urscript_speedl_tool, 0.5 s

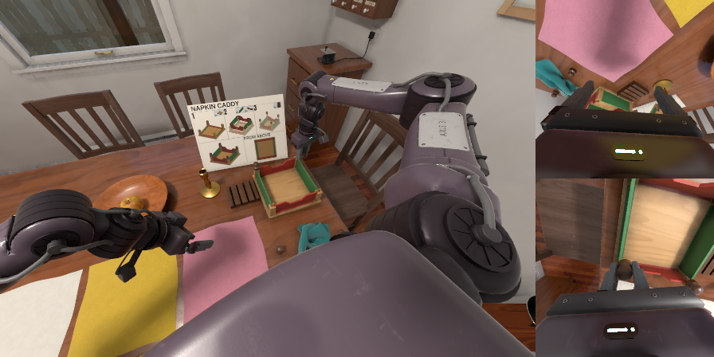R 145 536 540, 0 100 -1, -82 -1 -57, 26. L -207 486 187, 23 91 35, -83 0 56, 110. Base. Head -33 52. Camera 670, 0 79 61, 100 0 0

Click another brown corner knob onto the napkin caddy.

speedl(in_tool([-0.072, -0.037, 0.045, 0.01, 0.01, -0.10]), a=5) # right
rq_move(255) # right
speedl(in_tool([0.000, -0.001, 0.000, 0.00, 0.00, 0.00]), a=5) # left
rq_move(0) # left
set_base([0.000, 0.000, 0.000])
set_head([0.00, 0.00])
